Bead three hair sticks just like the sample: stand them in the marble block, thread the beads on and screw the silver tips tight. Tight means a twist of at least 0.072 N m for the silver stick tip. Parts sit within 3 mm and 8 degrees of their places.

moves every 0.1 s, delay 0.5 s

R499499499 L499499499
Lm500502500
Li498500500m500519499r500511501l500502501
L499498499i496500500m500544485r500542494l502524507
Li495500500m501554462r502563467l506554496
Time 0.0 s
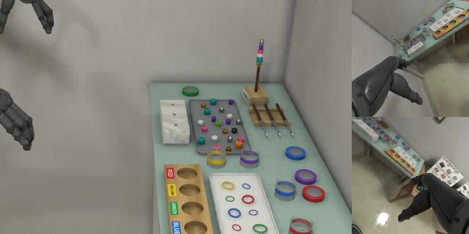C529 R424643476500600500599500516096t515488623i521606624m504606625r487607622l472604602e397612394 L411636597500600500401500484096t515512623i521394624m504394625r487393622l472396602e340646615

Lm502539457r503549448l507560468
Li498500500m502516470l505537455
Lm501504488l501510466
Lm500501494
Li500501500m500500496r500499495l500499494
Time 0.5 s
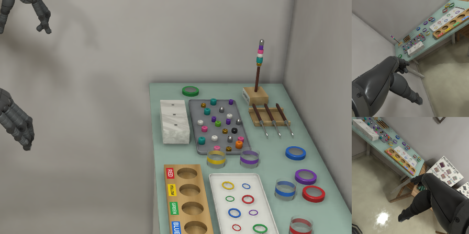C529 R424643477500600500599500516096t515488623i521606624m504606625r487607622l472604602e397612395 L411636597500600500401500484080t515512623i517394624m505440608r488439612l474425609e340645615

L499498499t500494501i500506501
L499496498t500489501i500511501r500500497e499496501
Lt500488501i500514501e498495501
L499497499t500487500i500514500
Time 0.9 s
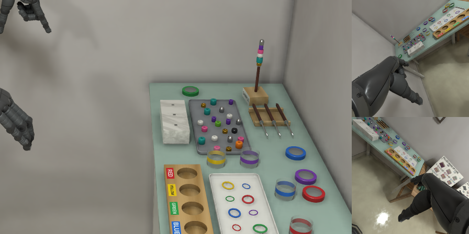C529 R424643477500600500599500516096t515488623i521606624m504606625r487607622l472604602e397612395 L411636597500600500401500484072t515512623i515395624m506456577r490460570l478462563e340645615

Lt500488500i500513500
Lt500487500i500513500
Lt500487500i500512500
Lt500489500i500512500
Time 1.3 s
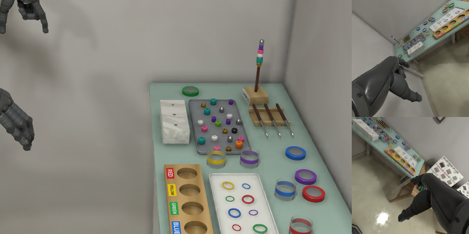C529 R424643476500600500599500516096t515488623i521606624m504606625r487607622l472604602e397612395 L411635597500600500401500484055t515502624i515407625m506456575r490460566l479461560e340644616

Lt500491500i500512500
L498497498t500491500i500504500
L498497497t500491500i500505500
Lt500498499i500504499m500500499r500500499l500499499
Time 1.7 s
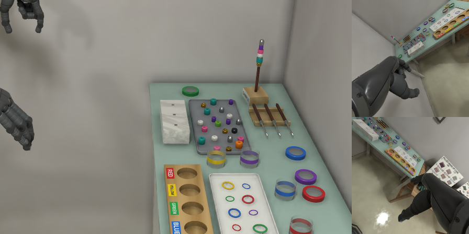C529 R424643477500600500599500516096t515488623i521606624m504606625r487607622l472604602e397612395 L411635597500600500401500484031t515486624i515424625m506456575r490460566l479461560e339644616

L499498498t499500500i500501500r499500500l500499500
Lt500501500i499500500r500499500
Lt500495499i500503499m500500499r500500499l501500499
Lt500498500i499501500m500500501r501500500l501500500
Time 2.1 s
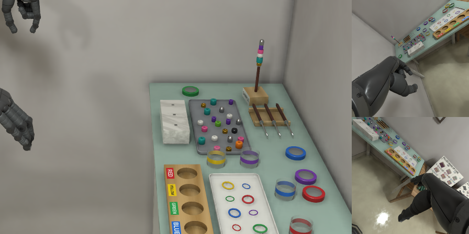C529 R424643477500600500599500516096t515488623i521606624m504606625r487607622l472604602e397612395 L410635596500600500401500484015t515474625i516433625m506456575r490460566l479461560e339644616

Lt500498500i500501500m500500501r500501500
Lt500501501i500499501r500500501 B503500500
Lt500499500i500501500 B510501499
Lt501495499i501505499m500500497r500499498l500500498 B518503498
Lt500499500i500499500m499500500r499500500l500501500 B525504497
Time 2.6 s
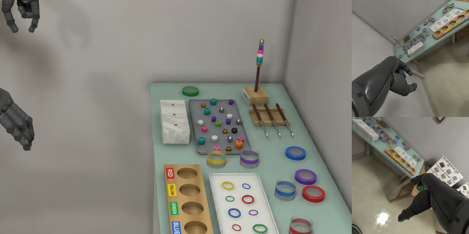C529 R424643476500600500599500516096t515488623i521606624m504606625r487607622l472604602e397612395 L410635596500600500401500484010t515472624i515437625m506456573r490460565l479461559e340644616

Lm500500501 B533504497
Li499497501r500500501l500500501 B539505496
B546506496
B551507495
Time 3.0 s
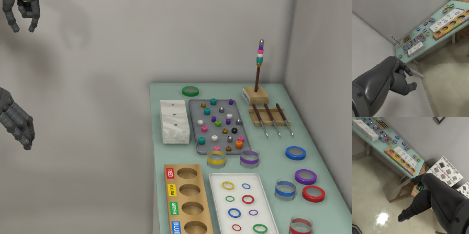C529 R425643477500600500599500516096t515488623i521606624m504606625r487607622l472604602e400612395 L412634596500600500401500484010t515471624i515437625m506456574r490460566l479461559e343644617

B556507495
B560508494
B563509494
B565509493
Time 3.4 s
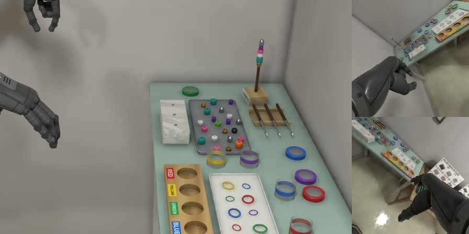C529 R440643480500600500599500515096t515488623i521606624m504606625r487607622l472604602e415612399 L428635600500600500401500485010t515471624i515435626m506456574r490460566l479461559e360644621

B567509493
B569509493
B567509493
B565508493
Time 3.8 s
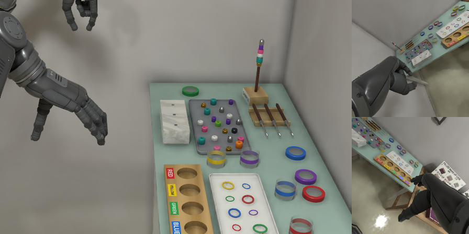C529 R463643485500600500599500513096t515488623i521606624m504606625r487607622l472604602e437612404 L453635605500600500401500487010t515471624i515435626m506456574r490460566l479461559e386644627

B564508494
B561508495
B557508495
B553507494
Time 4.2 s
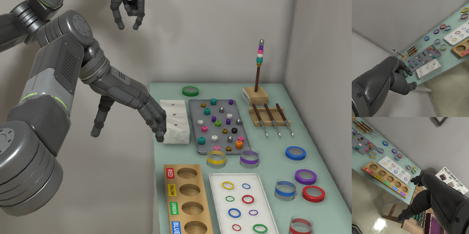C529 R490643490500600500599500511096t515488623i521606624m504606625r487607622l472604602e463612410 L482635610500600500401500489010t515471624i515435626m506456574r490460566l479461559e416644633

B547506495
B541506496
B535505497
B528504497
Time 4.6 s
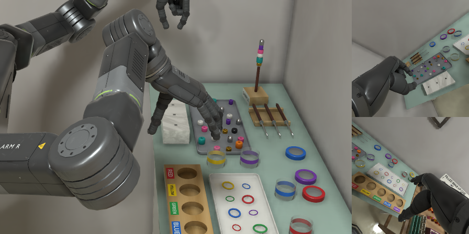C529 R515643494500600500600500510096t515488623i521606624m504606625r487607622l472604602e486612414 L510635614500600500400500490010t515471624i515435626m506456574r490460566l479461559e443644639

B520502498
B512501499
hold
hold
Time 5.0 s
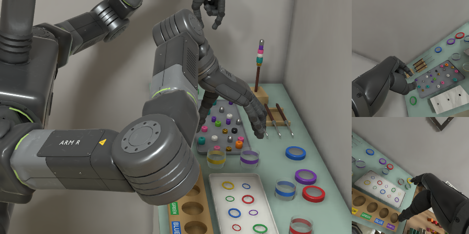C529 R534643497499600500600501508096t515488623i521606624m504606625r487607622l472604602e502611417 L530635617500600500400500492010t515471624i515435626m506456574r490460566l479461559e462644642

hold
hold
hold
hold
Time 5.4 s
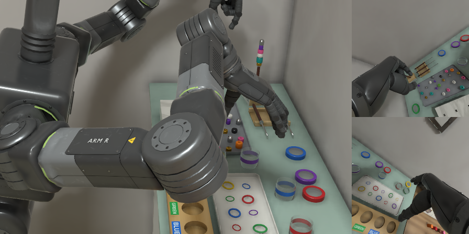C529 R542643498500600500600501508096t515488623i521606624m504606625r487607622l472604602e508611418 L538635618500600500400500492010t515471624i515435626m506456574r490460566l479461559e469644643

hold
hold
R498497499 L498497499
R498491499e502502502 L498491499e503497497
